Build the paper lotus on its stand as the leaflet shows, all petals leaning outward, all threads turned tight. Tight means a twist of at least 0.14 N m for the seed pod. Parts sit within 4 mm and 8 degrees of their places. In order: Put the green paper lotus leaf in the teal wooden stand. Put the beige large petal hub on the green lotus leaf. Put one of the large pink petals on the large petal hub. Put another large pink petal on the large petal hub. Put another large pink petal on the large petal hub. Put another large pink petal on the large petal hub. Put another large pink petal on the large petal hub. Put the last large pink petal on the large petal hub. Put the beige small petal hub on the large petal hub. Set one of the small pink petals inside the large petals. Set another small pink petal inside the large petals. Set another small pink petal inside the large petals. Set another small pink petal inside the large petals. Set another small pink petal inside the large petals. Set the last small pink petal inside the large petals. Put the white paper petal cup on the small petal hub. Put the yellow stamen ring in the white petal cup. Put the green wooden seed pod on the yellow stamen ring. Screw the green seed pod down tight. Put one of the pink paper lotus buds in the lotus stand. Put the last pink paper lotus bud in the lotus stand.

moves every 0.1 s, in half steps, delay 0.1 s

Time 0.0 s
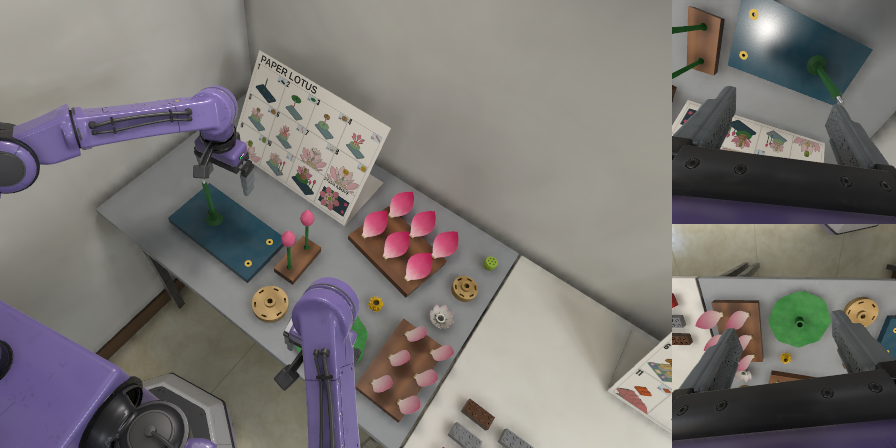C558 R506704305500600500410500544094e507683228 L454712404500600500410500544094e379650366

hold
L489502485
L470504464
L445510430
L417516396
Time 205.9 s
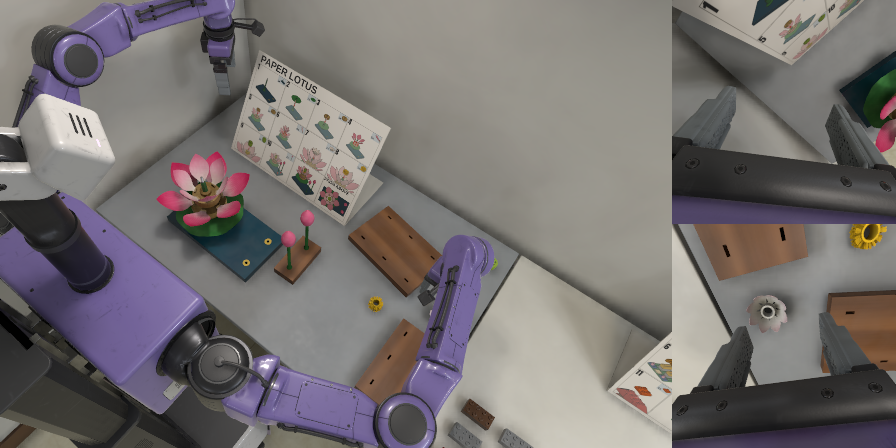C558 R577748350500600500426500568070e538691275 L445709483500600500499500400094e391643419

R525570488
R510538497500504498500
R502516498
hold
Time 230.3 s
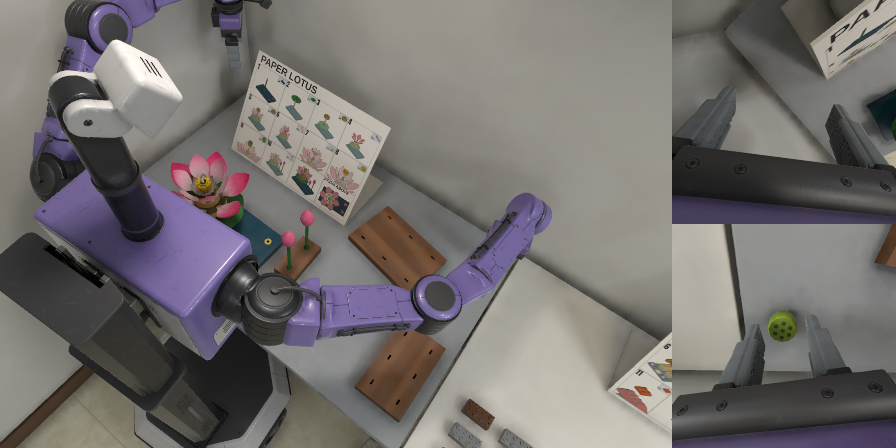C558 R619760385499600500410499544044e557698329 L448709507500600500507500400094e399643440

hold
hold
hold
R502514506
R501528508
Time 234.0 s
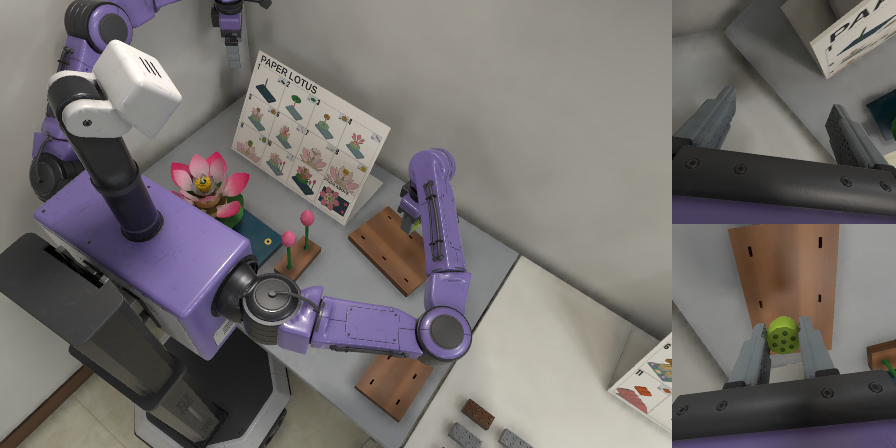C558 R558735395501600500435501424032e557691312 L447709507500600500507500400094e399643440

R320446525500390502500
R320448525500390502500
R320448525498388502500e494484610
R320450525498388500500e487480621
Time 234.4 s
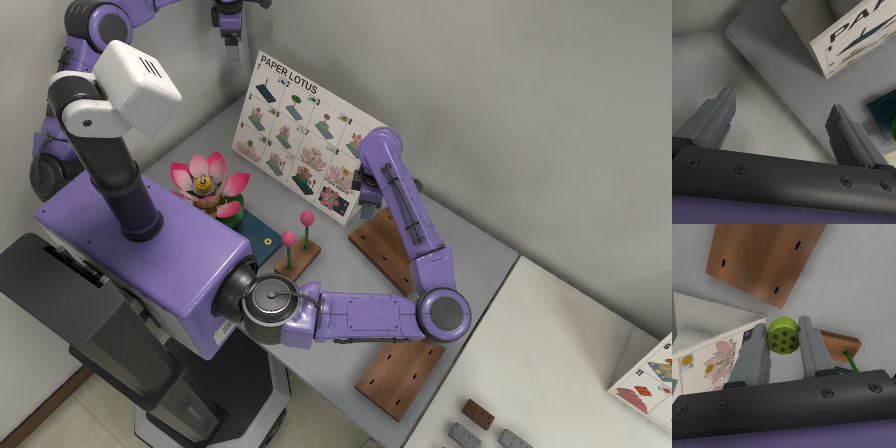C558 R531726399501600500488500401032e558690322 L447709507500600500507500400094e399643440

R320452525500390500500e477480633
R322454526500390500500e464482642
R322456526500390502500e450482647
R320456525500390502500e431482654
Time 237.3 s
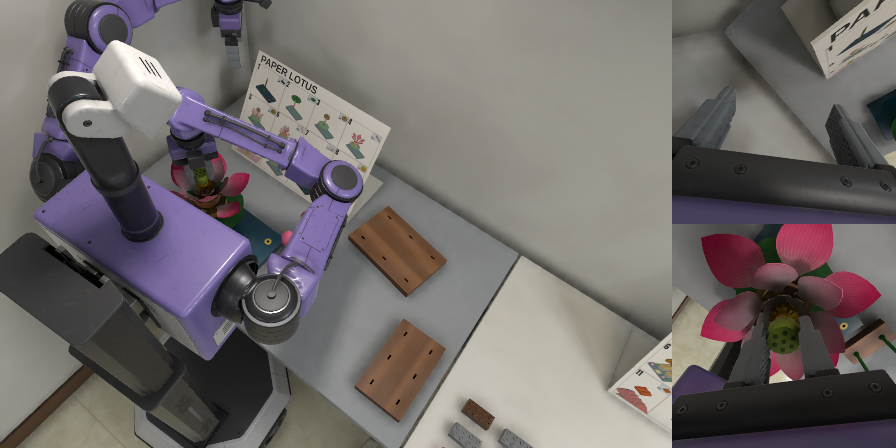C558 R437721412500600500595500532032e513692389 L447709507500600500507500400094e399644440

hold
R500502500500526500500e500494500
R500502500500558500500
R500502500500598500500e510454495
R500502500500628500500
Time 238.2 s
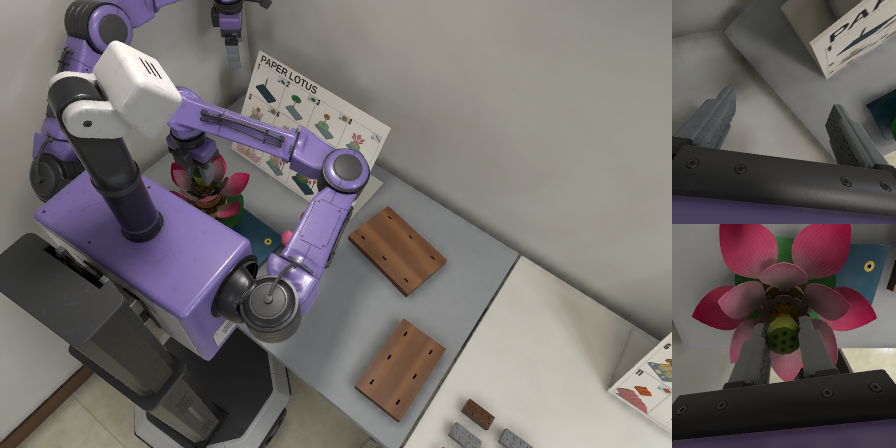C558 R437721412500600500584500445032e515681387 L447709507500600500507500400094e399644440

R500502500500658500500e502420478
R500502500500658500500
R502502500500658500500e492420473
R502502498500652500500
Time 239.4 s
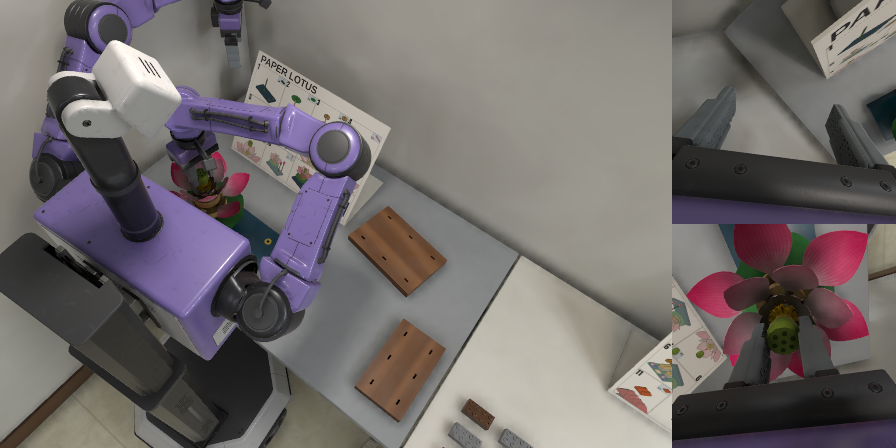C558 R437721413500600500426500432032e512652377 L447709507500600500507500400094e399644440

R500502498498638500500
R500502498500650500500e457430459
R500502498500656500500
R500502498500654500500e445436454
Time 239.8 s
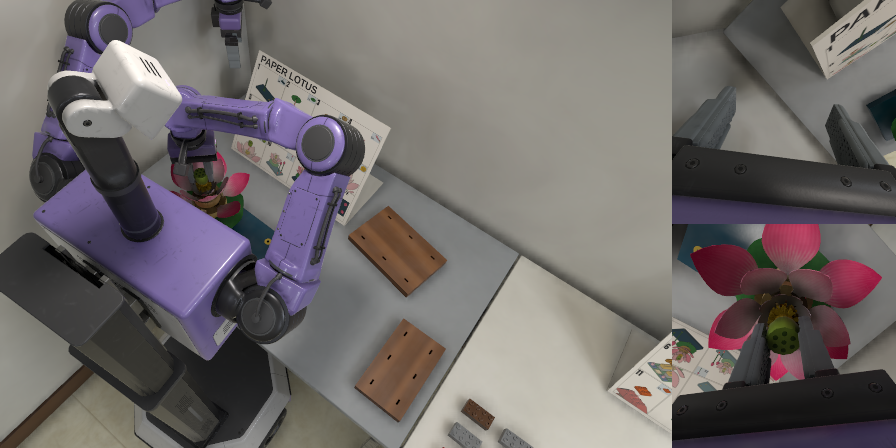C558 R437721413500600500400500496032e507643373 L447709507500600500507500400094e399643440

R500502498500638500500
R500502498500616500500
R500502498500578500500
hold
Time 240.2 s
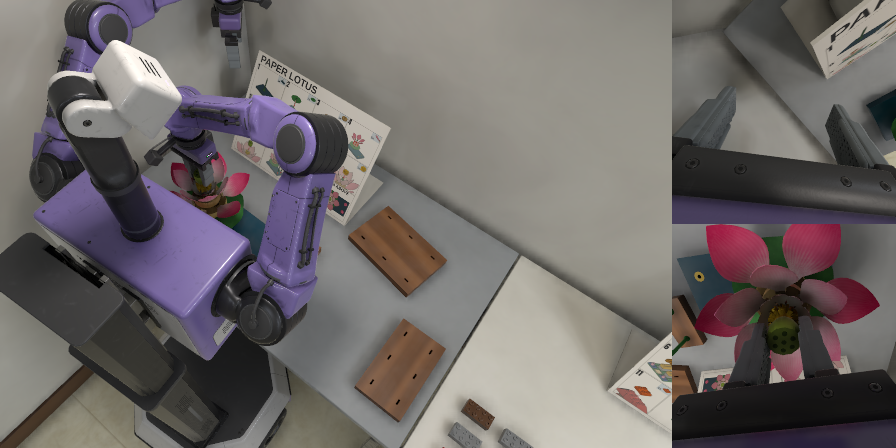C558 R437721413500600500423500563031e499634366 L447709507500600500507500400094e399644440

hold
hold
hold
hold
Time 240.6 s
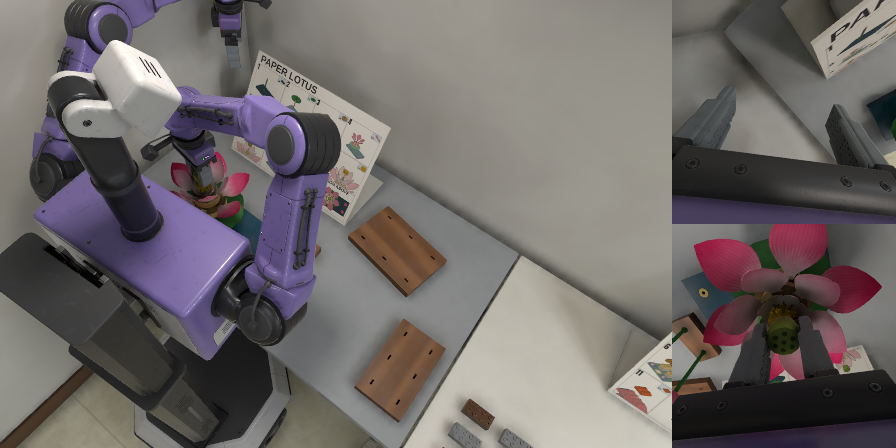C558 R437721413500600500431500573031e496632364 L447709507500600500507500400094e399644440

R500502498500498500511
hold
hold
hold
R500498500500484500500e511508509
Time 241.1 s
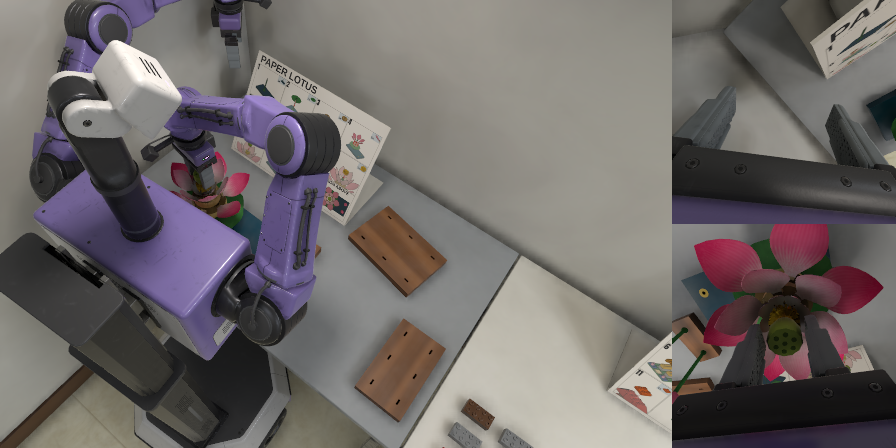C558 R437721412500600500431500572042e496632364 L447709507500600500507500400094e399644440

R500498500500458500500
R500498500500422500500e538532529
R500500500500388500500
R500500500500362500500e555560546
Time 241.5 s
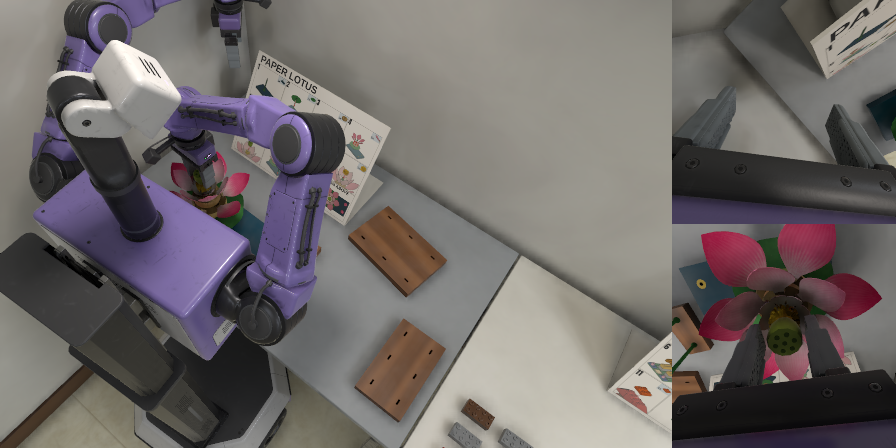C558 R437721412500600500420500560042e499634366 L447709507500600500507500400094e399643440

R500500500500350500500
R500500500500346500500e553574548
R500500500500344498500e547578545
R500500500502344498500
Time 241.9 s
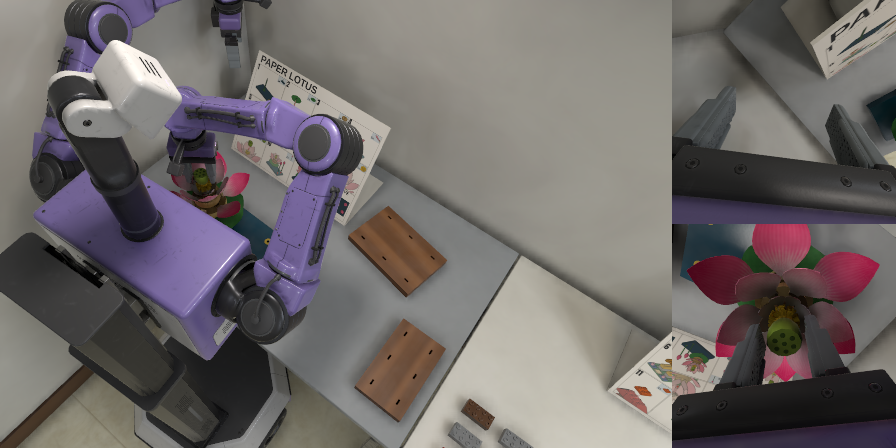C558 R437721412500600500401500489042e507643372 L447709507500600500507500400094e399643440

R500500500502342500500e535582541
R500500500500342500500e529582538
R500500500500342500500
R500500502500344498500e518584533
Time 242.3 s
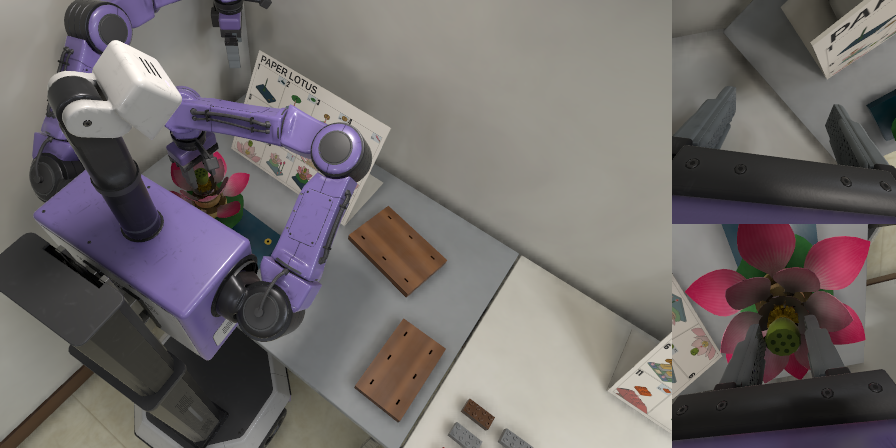C558 R437721412500600500442500419042e513655379 L447709507500600500507500400094e399643440

R500500502500344498500
R500500500500344498500e508588529
R500500500500344500500
R500500500500342500500e502588522
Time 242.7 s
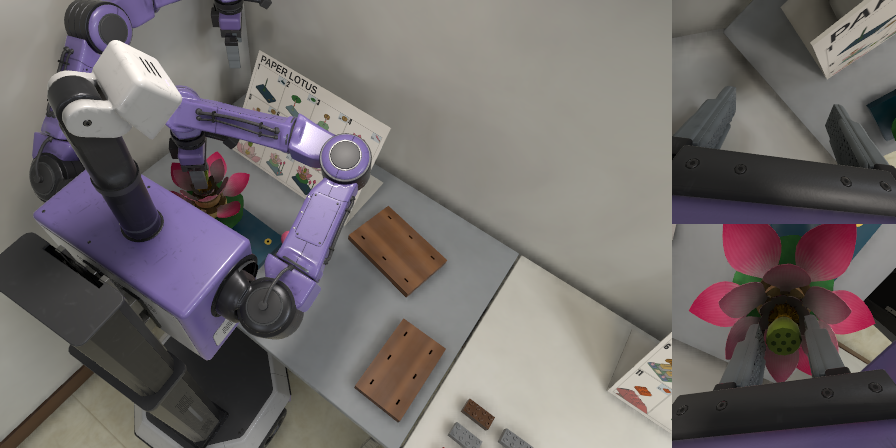C558 R437721412500600500521500402042e516668384 L447709507500600500507500400094e399643440

R500500500502342500500
R500500500502342500500e491584517
R500502500502344500500e487586515
R500502500500354498500
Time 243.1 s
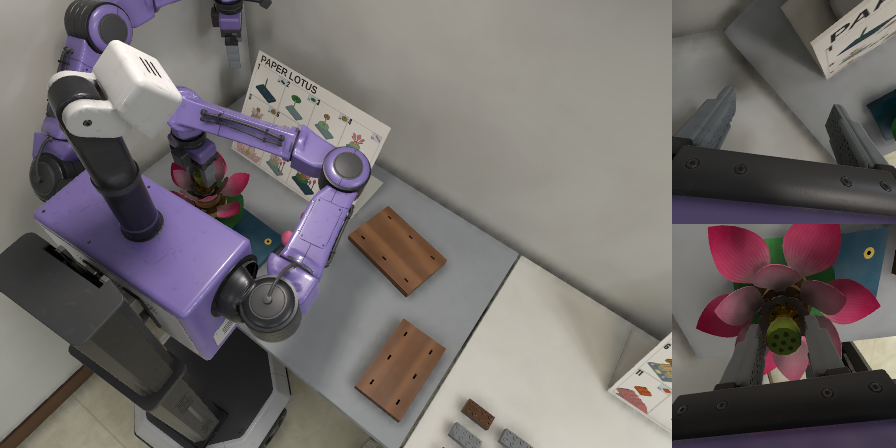C558 R437721412500600500587500451042e516681387 L447709507500600500507500400094e399643440

R500500500500372498500
R500500500500404498494e483544507
R500500500500442500500
R500500498500472500494
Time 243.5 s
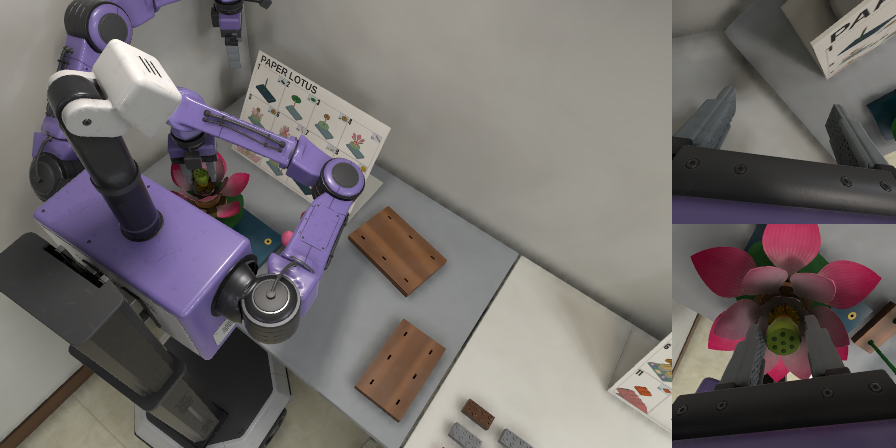C558 R437721412500600500598500520037e513691388 L447709507500600500507500400094e399643440

hold
R500500500500498500494
hold
hold
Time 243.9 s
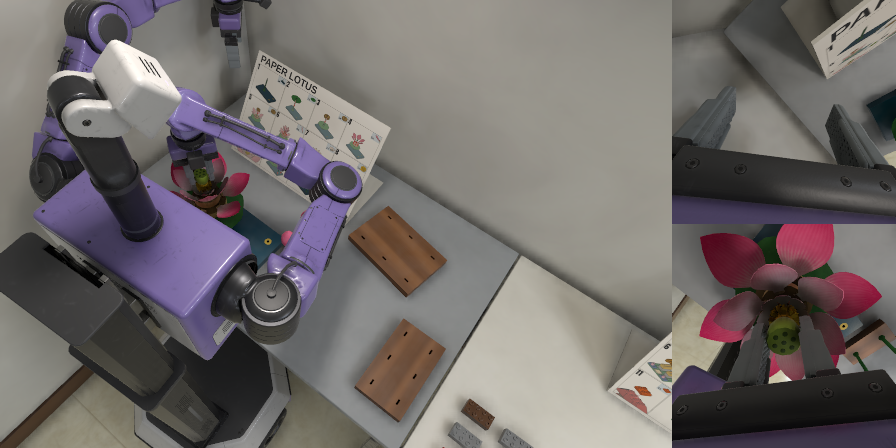C558 R437721412500600500595500532033e513693389 L447709507500600500507500400094e399643440

hold
R500500500500528500500
R500500500500558500500
R500500500500598500500e517452493
R500500500500626500500
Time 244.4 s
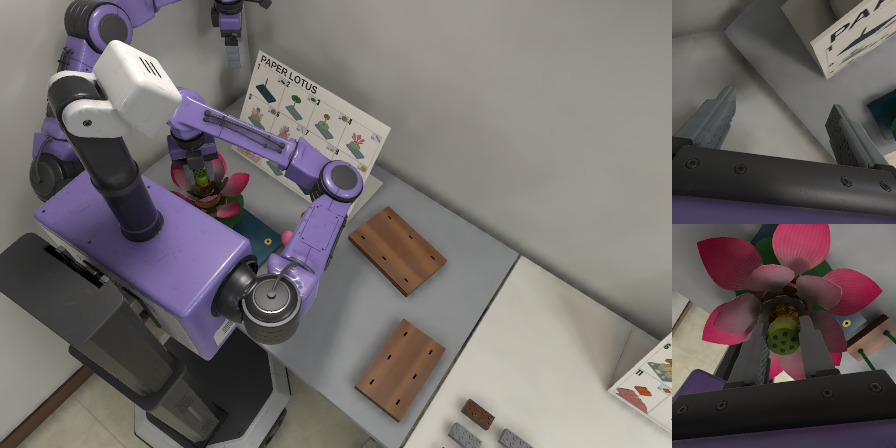C558 R437721412500600500597500522032e513692389 L447709507500600500507500400094e399643440

R500500500500646500500e513426489
R500500500500654500500
R500500500500656500500e509420483
R500500500500658500500
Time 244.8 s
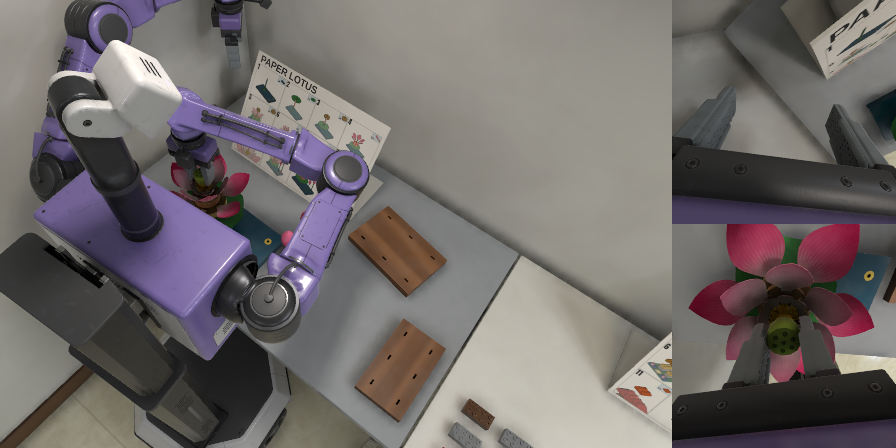C558 R437721412500600500589500454032e515682387 L447709507500600500507500400094e399643440

R500500500500658500500e500418478
R500500500500658500500
R500500498500658500500e490418473
R500500498498658500500
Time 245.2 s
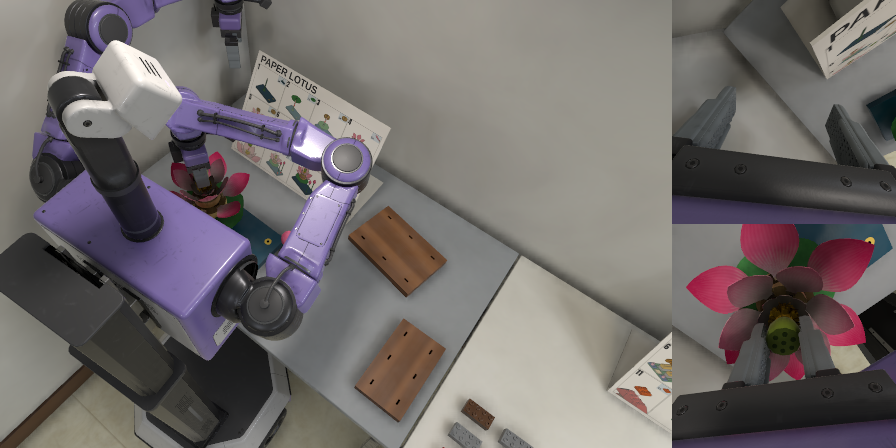C558 R437721412500600500525500403033e516669384 L447709507500600500507500400094e399644440

R500500498498658500500e482420469
R500500498498656502500
R500500498500656500500e472422464
R500500498500656500500
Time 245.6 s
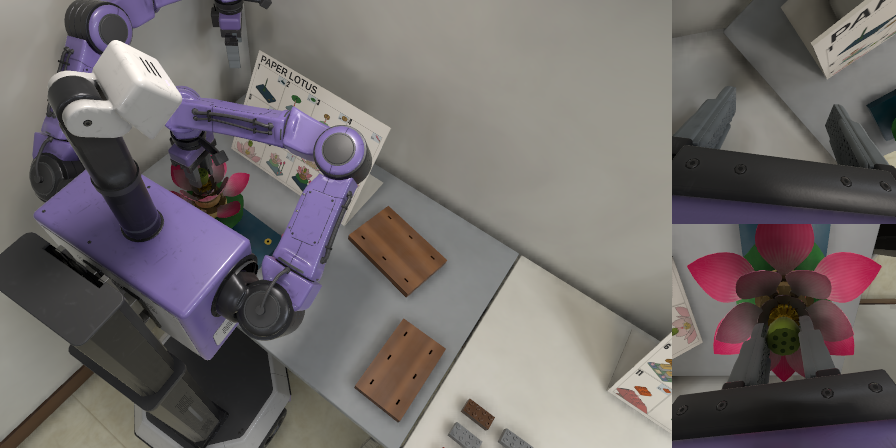C558 R437721412500600500445500417033e513656379 L447709507500600500507500400094e399644440

R500500498500658500500e459424459
R500500498500658500500
R500500498500658500500e449430454
R500500498500654500500
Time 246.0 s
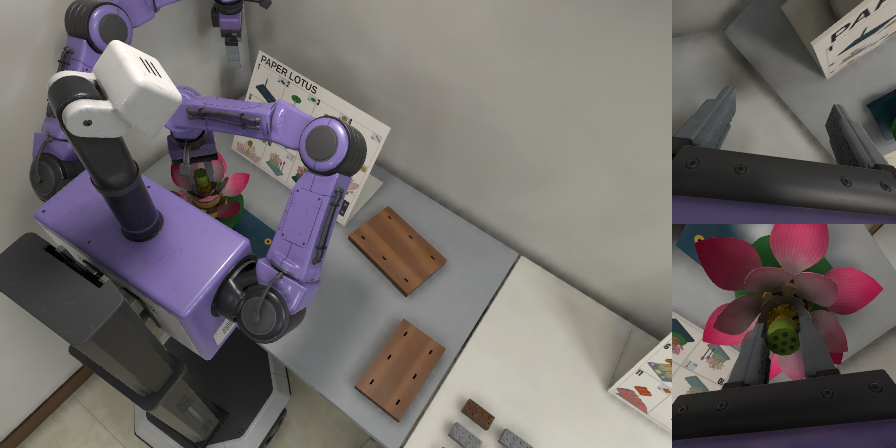C558 R437721413500600500401500485032e507644373 L447709507500600500507500400094e399644440

R500500498500638500500e447444458
R500500498500616500500
R500500498500578500500
hold
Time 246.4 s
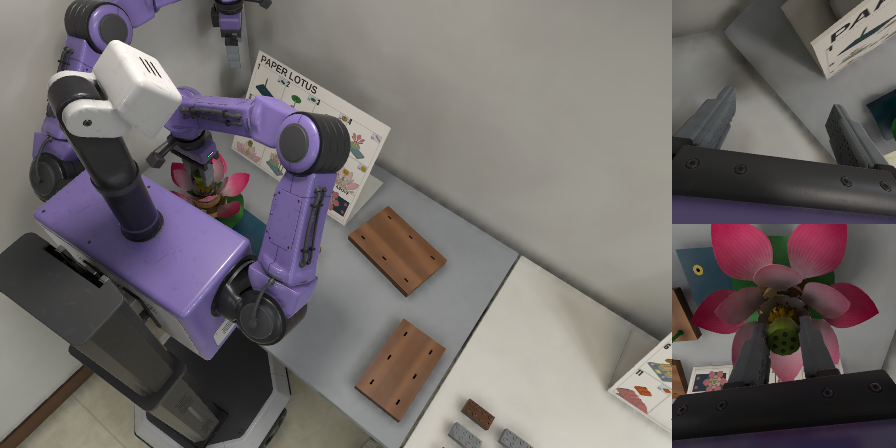C558 R437721413500600500419500558032e499634366 L447709507500600500507500400094e399643440

hold
hold
hold
hold
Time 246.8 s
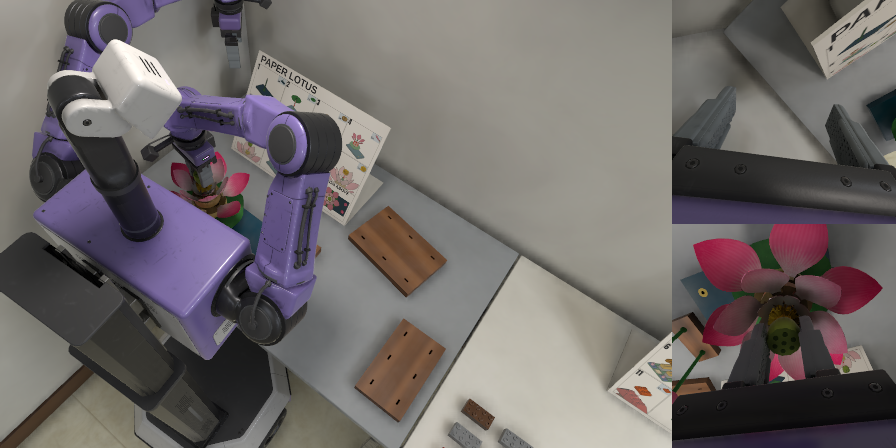C558 R437721413500600500431500572032e497632364 L447709507500600500507500400094e399643440

R500500498500500500510
hold
hold
hold
R500500500500484500500
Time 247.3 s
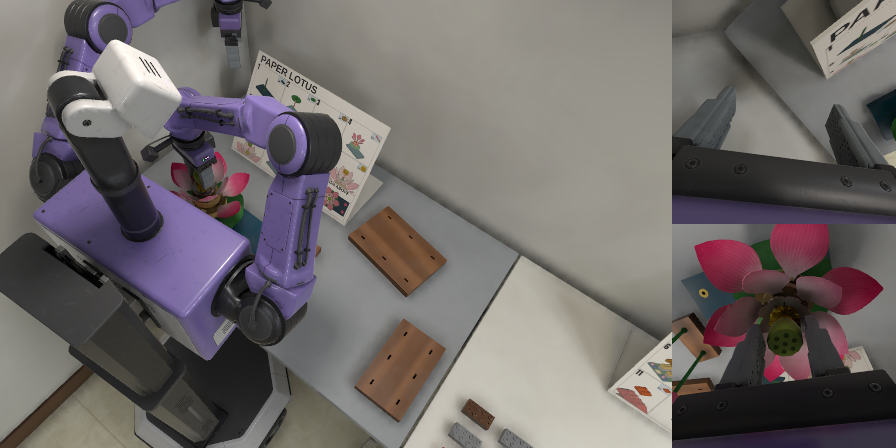C558 R437721412500600500431500572042e497632364 L447709507500600500507500400094e399643440

R500500500500458500500e521518516
R500500500500422500500
R500500500500388500500e549548538
R500500500500364500500
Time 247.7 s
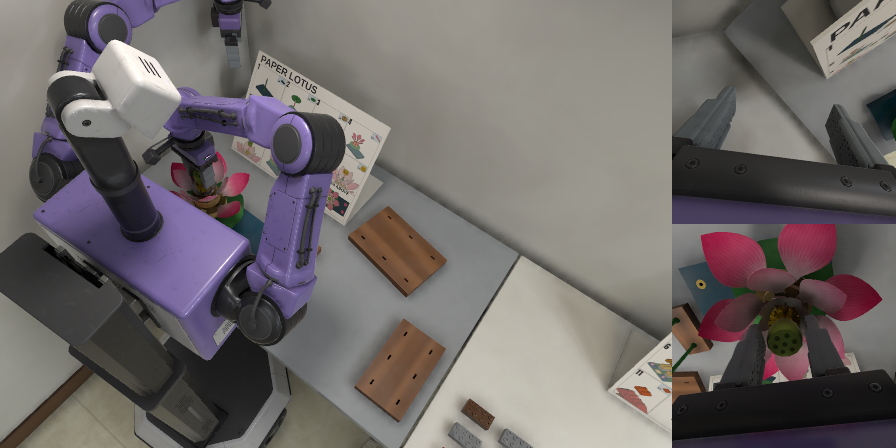C558 R437721412500600500420500560042e499634366 L447709507500600500507500400094e399643440

R500500500500350500500e557568548
R500500500500346498500
R500500500500344498500e547578547
R500500502500344498500
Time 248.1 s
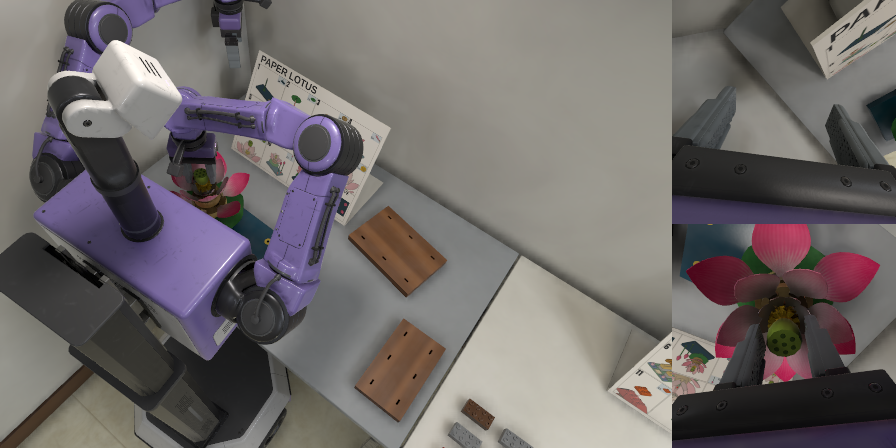C558 R437721412500600500401500489042e507643373 L447709507500600500507500400094e399643440

R500500502500342500500e537584541
R500500502500342500500e531584538
R500500500500342500500
R500500500502344500500e522586532
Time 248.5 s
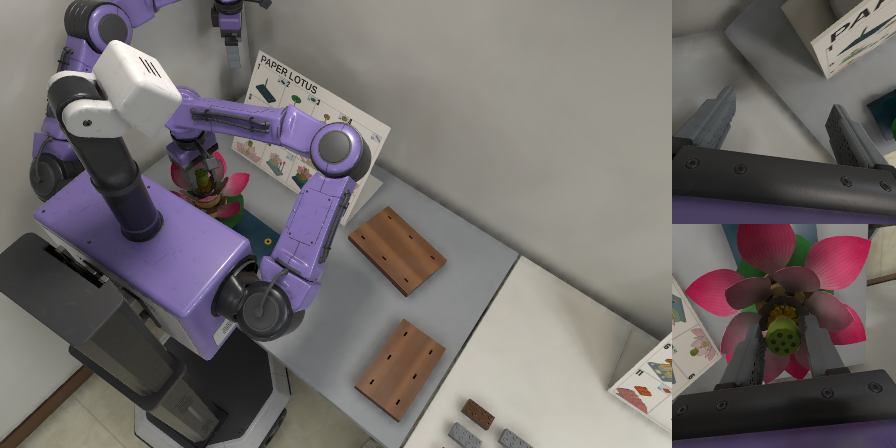C558 R437721412500600500442500419042e513655379 L447709507500600500507500400094e399643440

R500500500502344500500
R500500500500344500500e510588527
R500500500500344498500e504584524
R500500500500342498500e496584524
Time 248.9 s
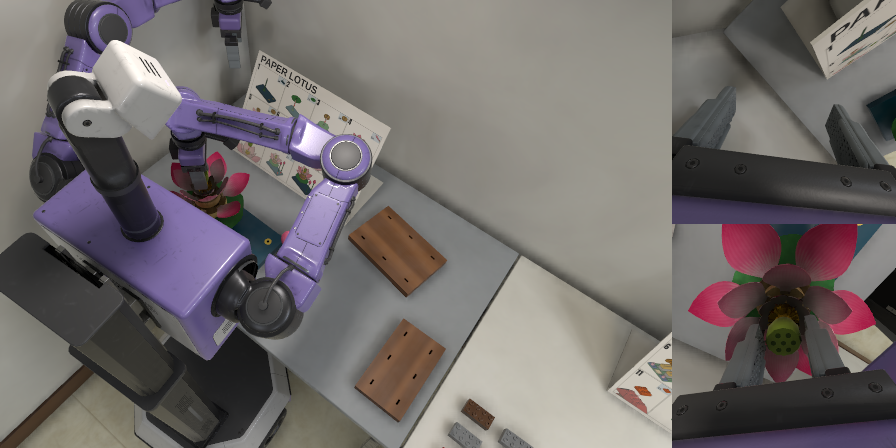C558 R437721412499600500521500402042e516668384 L447709507500600500507500400094e399643440

R500500500502342498500e495582520
R500500500502342500500e491586517
R500500500500344500500
R500500500500354500500e485576511
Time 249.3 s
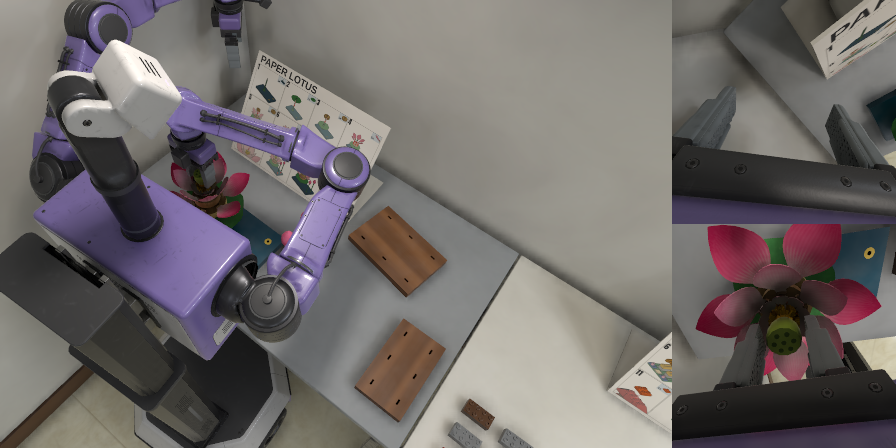C558 R437721412500600500587500451042e515681387 L447709507500600500507500400094e399643440

R500500500500372498500
R500500500502404500494
R500500500502442500500
R500500498500472500494
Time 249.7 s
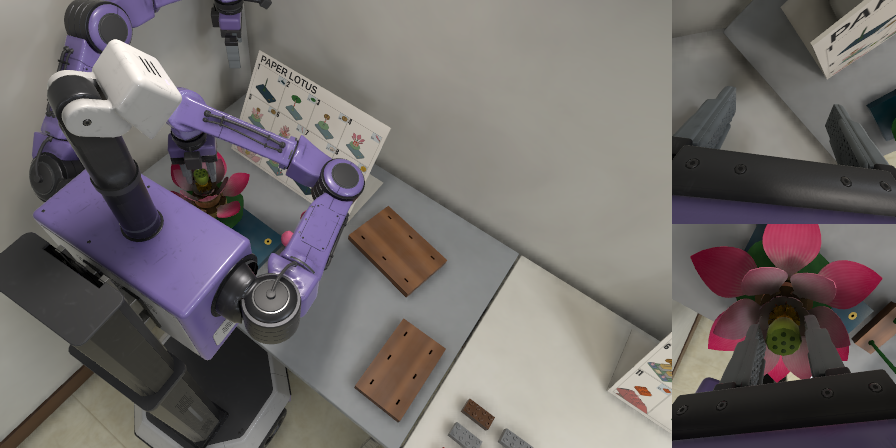C558 R437721412500600500598500520037e513692388 L447709507500600500507500400094e399643440

hold
R500500498500498498494
hold
R500500498500500500500
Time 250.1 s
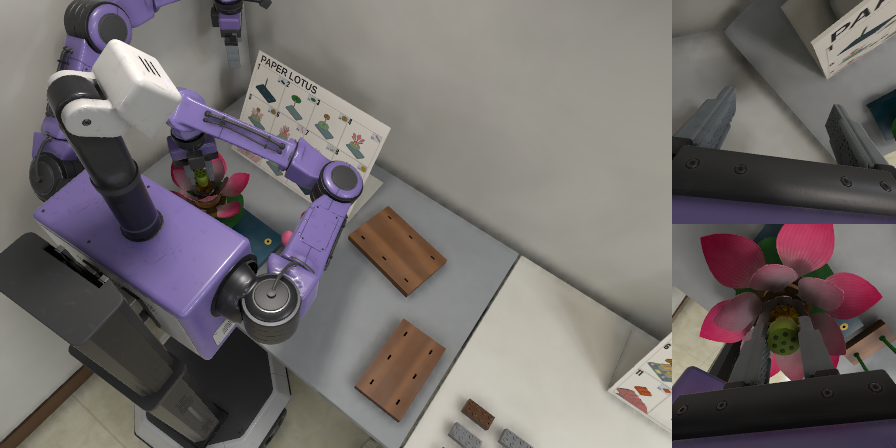C558 R437721412500600500595500532031e513693389 L447709507500600500507500400094e399643440

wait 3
R500500498500528500500e500496500
R500500498500558500500
R500500498500600500500
R500500498500628500500e517436491
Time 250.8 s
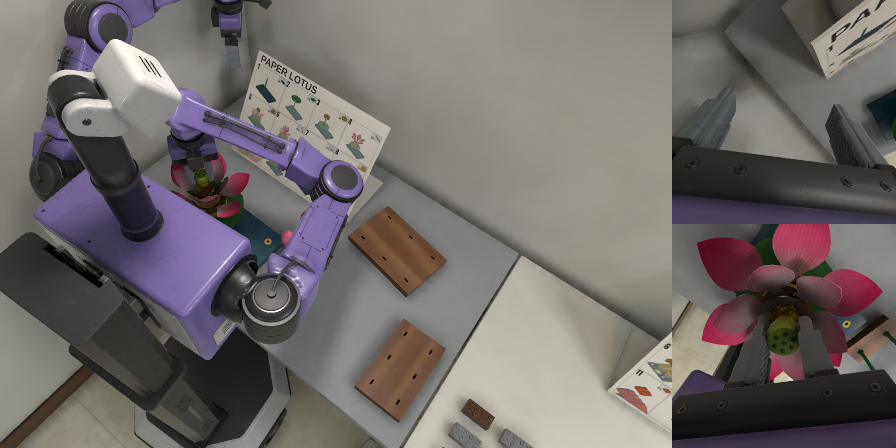C558 R437721412500600500597500523031e513692389 L447709507500600500507500400094e399643440

R500500498500646500500
R500500498498654500500e513420485
R500500498498658500500
R500500498500658502500e503416480
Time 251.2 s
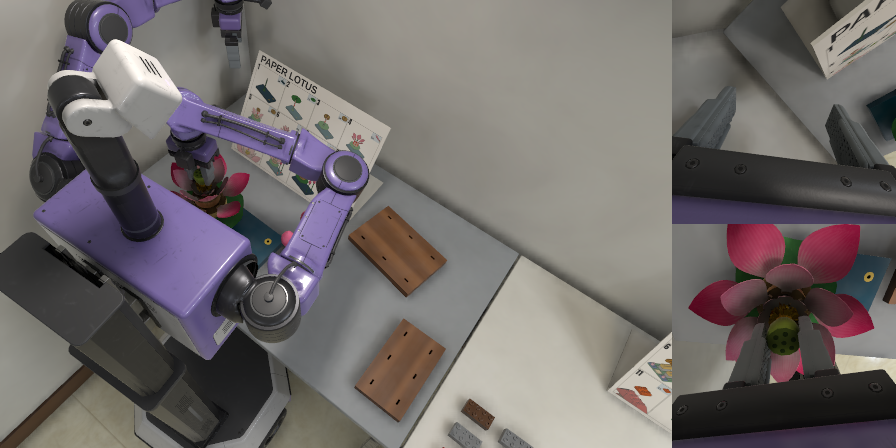C558 R437721412500600500589500455031e515682387 L447709507500600500507500400094e399643440

R500500498500660500500e502416478
R500500498500658500500
R500500498500660500500e490416473
R500500498500658500500
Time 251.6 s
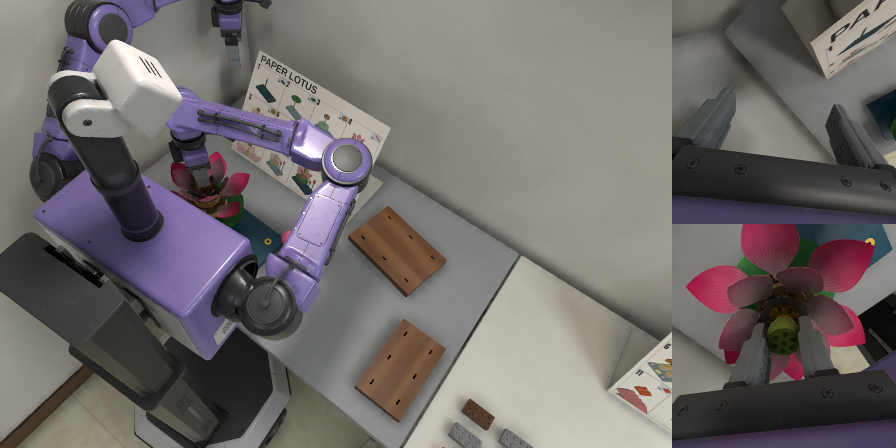C558 R437721412500600500526500403031e516669384 L447709507500600500507500400094e399643440

R500500498500660500500e480416469
R500500498500658500500
R500500498500658502500e470420464
R500502498500658502500
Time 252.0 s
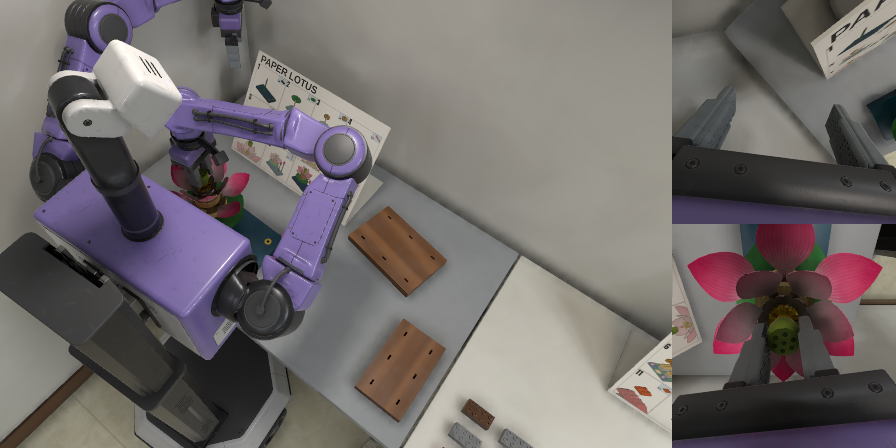C558 R437721412500600500445500416031e513656379 L447709507500600500507500400094e399643440

R500502498500658502500e459424459
R500502498498660500500
R500502498498660500500e447430456
R500502498498656500500
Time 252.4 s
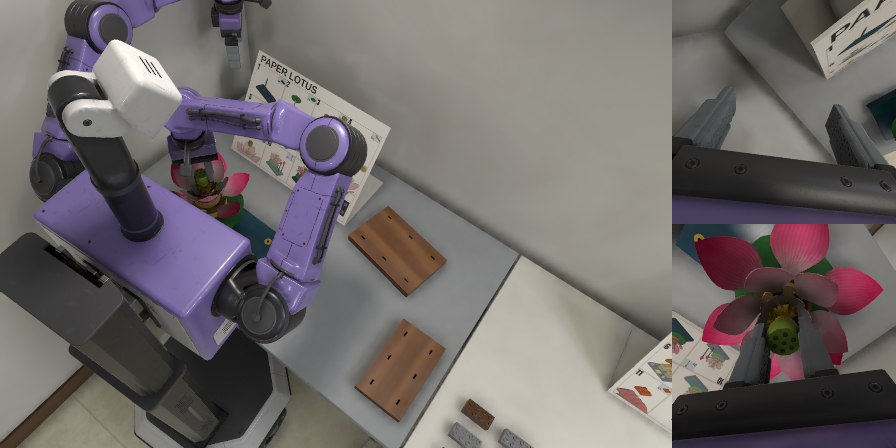C558 R437721413500600500401500485031e508644373 L447709507500600500507500400094e399643440

R500502498500640500500e447446458
R500500498500616500500
R500500498500578500500
hold
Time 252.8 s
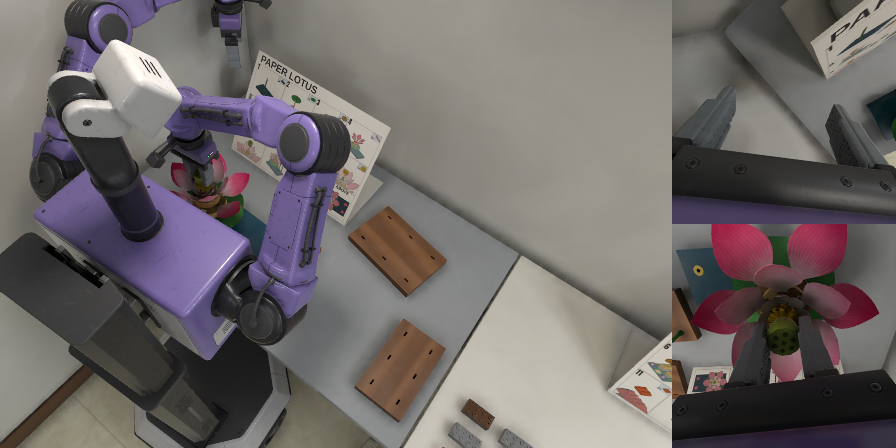C558 R437721413500600500419500558031e499635366 L447709507500600500507500400094e399643440

hold
hold
hold
hold
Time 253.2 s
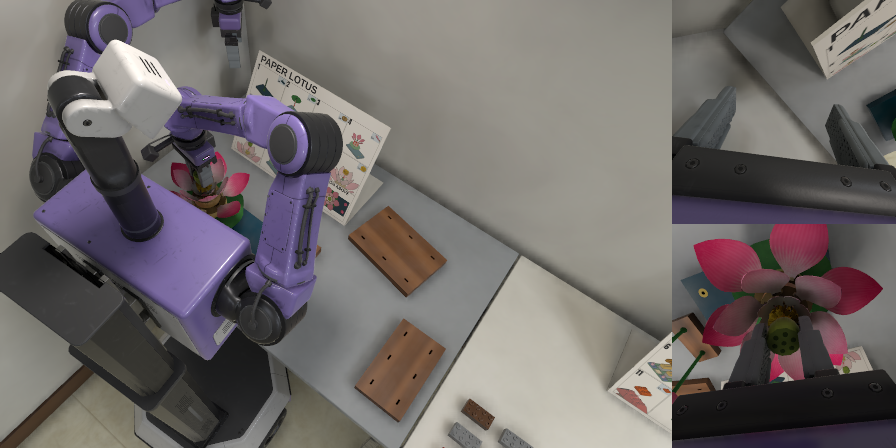C558 R437721413500600500431500572031e497633364 L447709507500600500507500400094e399643440

R500500498500500500511
hold
hold
hold
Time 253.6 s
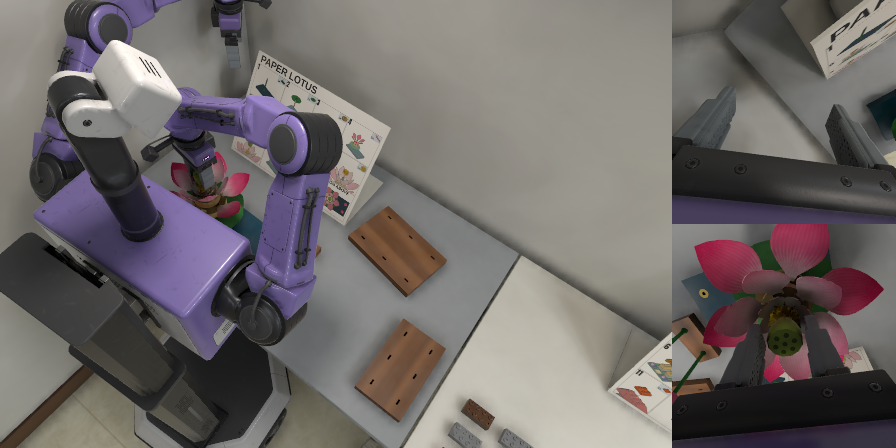C558 R437721412500600500431500572042e497633364 L447709507500600500507500400094e399643440

R500500500500486500500
R500500500500458500500
R500500500500422500500e536530527
R500500500500388500500
R500500500500364500500e557560546
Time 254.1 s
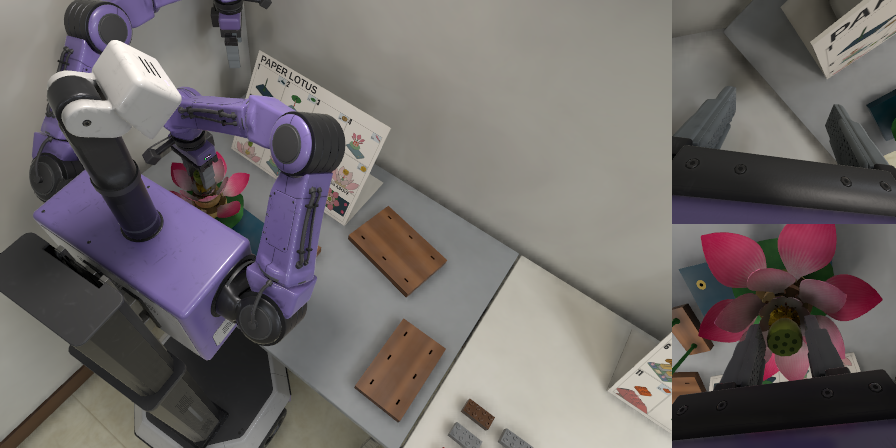C558 R437721412500600500420500560042e499634366 L447709507500600500507500400094e399643440

R502500502500350500500
R500500502502344500500e555576548
R500500502502344500500
R500500500502344500500e541582543
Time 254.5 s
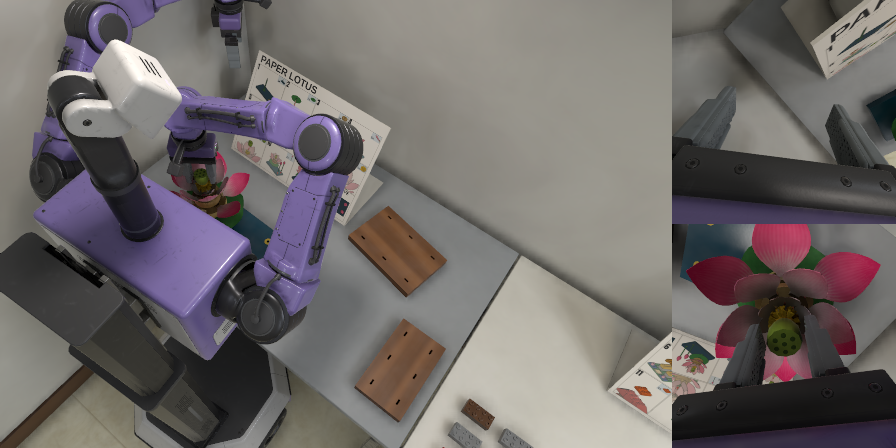C558 R437721412500600500401500489042e507643373 L447709507500600500507500400094e399643440

R500500500500344498500
R500500500500342498500e529584538
R500500500500342498500
R500500500500342500500e520588533
